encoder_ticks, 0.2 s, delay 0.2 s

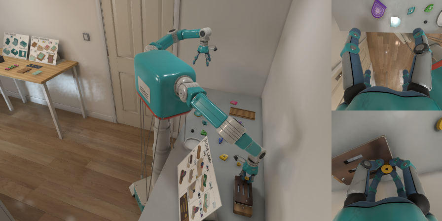R joints -6 89 -38 94 -94 46 -158, 235 -610 64, 0 0 -100, 95 -32 0, 23, tips 0 -18 124, 17 0 124, 0 19 124, -18 0 124. L joints 88 53 -58 104 -78 104 -18, 423 176 439, 0 0 -100, 0 -100 0, 126, tips 0 73 123, 73 0 123, 0 -73 123, -73 0 123. Torso joints 646. Base. Camera -541 -1082 1058, 38 73 -57, 89 -45 2
1977,3063,1611,3112,978,2570,252,23,0,-18,124,17,0,124,0,19,124,-18,0,124,3045,2650,1394,3231,1165,3234,1839,126,0,73,123,73,0,123,0,-73,123,-73,0,123,646,0,0,2048

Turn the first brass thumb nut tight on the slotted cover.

1978,3062,1611,3112,977,2570,254,4,0,0,114,-4,0,112,0,-5,111,4,0,111,3045,2650,1394,3231,1165,3234,1839,126,0,73,123,73,0,123,0,-73,123,-73,0,123,646,0,0,2048
